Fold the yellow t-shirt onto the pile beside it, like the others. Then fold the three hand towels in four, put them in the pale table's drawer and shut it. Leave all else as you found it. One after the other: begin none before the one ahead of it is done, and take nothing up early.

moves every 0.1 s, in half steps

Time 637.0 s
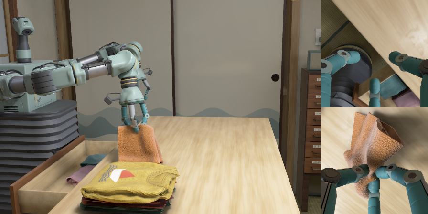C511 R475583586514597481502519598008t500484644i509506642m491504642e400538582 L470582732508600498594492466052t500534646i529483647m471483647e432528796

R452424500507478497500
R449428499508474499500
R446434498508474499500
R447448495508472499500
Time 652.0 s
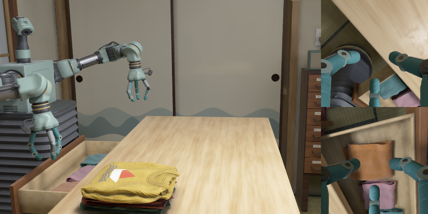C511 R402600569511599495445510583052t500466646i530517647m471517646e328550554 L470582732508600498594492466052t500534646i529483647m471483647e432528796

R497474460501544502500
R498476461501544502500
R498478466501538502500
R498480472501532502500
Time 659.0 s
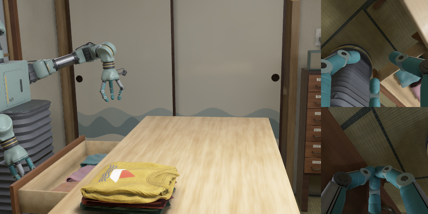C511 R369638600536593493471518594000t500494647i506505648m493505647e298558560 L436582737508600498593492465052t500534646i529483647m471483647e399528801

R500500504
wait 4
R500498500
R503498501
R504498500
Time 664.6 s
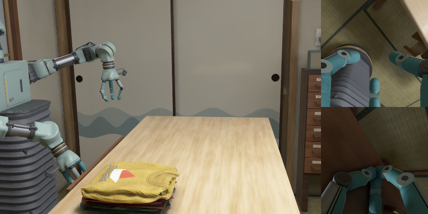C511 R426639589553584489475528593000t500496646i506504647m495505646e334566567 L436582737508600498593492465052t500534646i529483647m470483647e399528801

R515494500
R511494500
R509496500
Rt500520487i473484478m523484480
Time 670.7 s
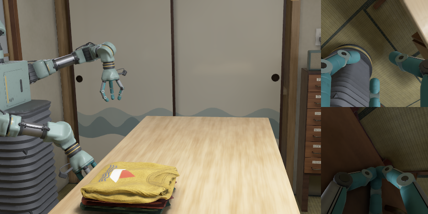C511 R439639586554584489476528593000t500497645i506505647m495506646e344566572 L436582737508600498593492465052t500534646i529483647m470483647e399528801

hold
hold
R495494504501500497500 Lt500505500i504498500m496497500
R491494504 Lt500514500i512493500m489493500
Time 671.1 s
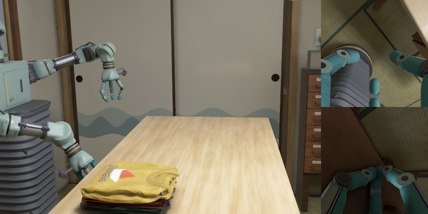C511 R439639587554583489476528593000t500497645i506505647m495506646e343567572 L436582737508600498593492465057t500537646i531482647m468482647e399528801

R483494506 Lt500521500i518490500m482490500
R472496506502502499500 Lt500525500i522487499m478487500
R464494508503502501500 Lt500523500i523487499m476487500
R458494508503504501500 Lt500526500i524486500m477486500
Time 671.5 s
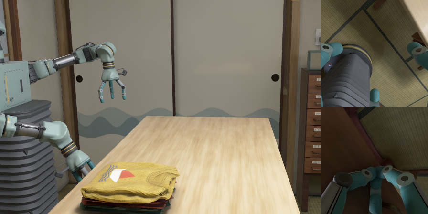C511 R435638587555583489477527593000t500496646i505505647m495505646e340566570 L436582737508600498593492465117t500567647i557467647m442467648e399528801

R453492508503504501500 Li516491500m483490499
R449492510504504500500 Li509495499
R445490509505504502500 Lt500504499
R443488510505506502500t500518488i474484479m522485482
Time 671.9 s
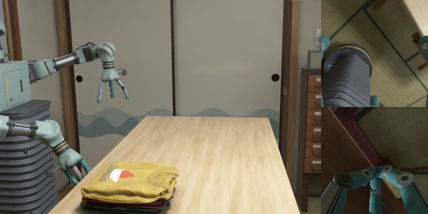C511 R426637589554584490479525595000t500496646i506505647m495505646e334566567 L436582737508600498593492465142t500582647i570460647m429459646e399528801

R443484510507510506500t500497501i492495495m505496497 Lt500501500
R446478511510516507500t500456509i534519508m464519509
R449466510510520508500t500427503i559534503m440534504
R451456509510522508500t500440500i562537498m443532501e480472489
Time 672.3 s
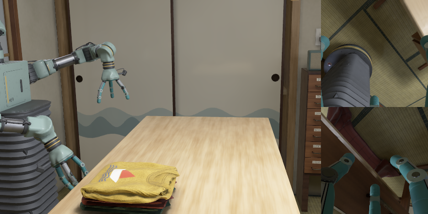C511 R418634590550586490487519597094t500441654i545527655m454528655e328564565 L436582737508600498593492465142t500583647i570459647m429459646e399528801

R453448508510522508500t500462492i540523492m461522492
R455442507511522510500t500484494i517510493m483509493
R457438506511522510500
R460436505511520510500
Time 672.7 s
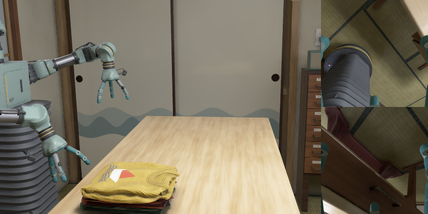C511 R410625591544589489499513599142t500417647i571542647m430541647e325559563 L436582737508600498593492465142t500582647i570459647m429459646e399528801

R465436505511520510500t500500499i501500499
R469438503511522510500t500501500i500499500
R473440503510524508500
R477444504510526507500
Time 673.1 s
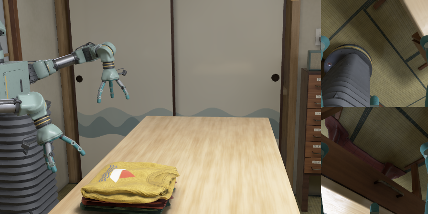C511 R405615592538592490511506599142t500418646i571541647m429542647e322555562 L436582737508600498593492465142t500582647i570459647m429459646e399528801

R479448503509526505500
R481450502508526503500
R483450501508528503500
R484452503507528501500
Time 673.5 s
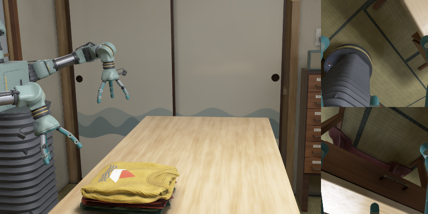C511 R402607592534593489526502597142t500418646i571541647m429542647e321552562 L436582737508600498593492465142t500582647i570459647m429459646e399528801

R486452502507528501500
R486452504507528501500
R487452501508528503500
R487454501508528503500
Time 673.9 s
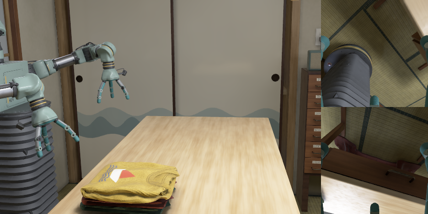C511 R400600592532594487541498591142t500418646i571541647m429542647e321550562 L436582737508600498593492465142t500582647i570459647m429459646e399528801

R489454500508528503500
R488454503508530503500e513476505
R488454503508530503500
R488454503507528501500
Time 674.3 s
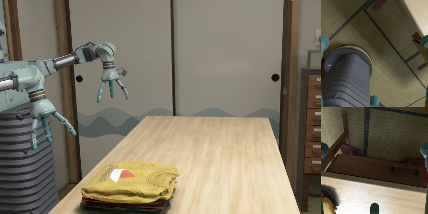C511 R398593592528595487556495583142t500418646i571541647m429542647e322546563 L436582737508600498593492465142t500582647i570459647m429459646e399528801

R489456500507526501500
R490458502507524501500
R492464501507522501500
R492468501505520502500
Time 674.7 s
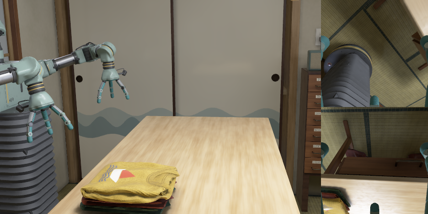C511 R397587592526596487567492574142t500418646i571541647m429542647e323544563 L436582737508600498593492465142t500582647i570459647m429459646e399528801

R492472501505516502500
R492474501503514501500
R494478501503512501500
R494484501
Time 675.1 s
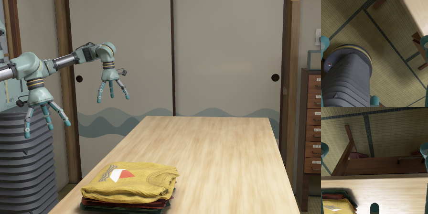C511 R396583592524596487573491568142t500418646i571541647m429542647e323542563 L436582737508600498593492465142t500582647i570459647m429459646e399528801

hold
R497494503500502500500
R499496503
hold
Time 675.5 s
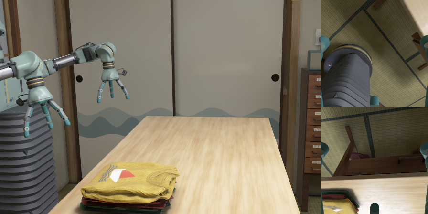C511 R395582592523596487574491567142t500418646i571541647m429542647e324542563 L436582737508600498593492465142t500582647i570459647m429459646e399528801

hold
hold
hold
hold
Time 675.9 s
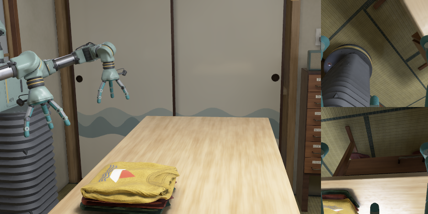C511 R396582592523596487574491567142t500418646i571541647m429542647e324542563 L436582737508600498593492465142t500582647i570459647m429459646e399528801

hold
hold
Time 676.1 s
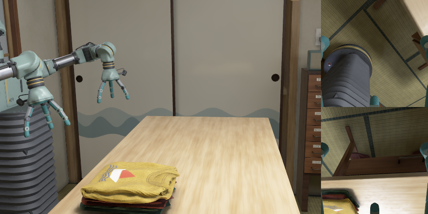C511 R396582592523596487574491567142t500418646i571541647m429542647e324542563 L436582737508600498593492465142t500582647i570459647m429459646e399528801

hold
hold
hold
hold
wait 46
done
